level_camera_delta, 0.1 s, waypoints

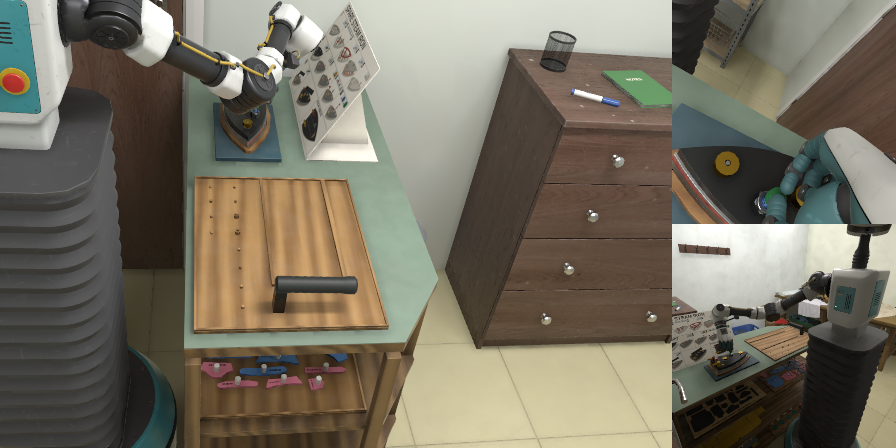R -90 889 1608, 0 100 -1, -100 0 3, 0, tips 24 37 106, 19 56 108, 6 44 75, -10 40 66, -22 40 59. Base. Camera 979, 8 61 79, 99 -13 0

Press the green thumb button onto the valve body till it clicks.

R499508499501499501500t500500500i500500501m500500500r500500500l500500499 B500500500
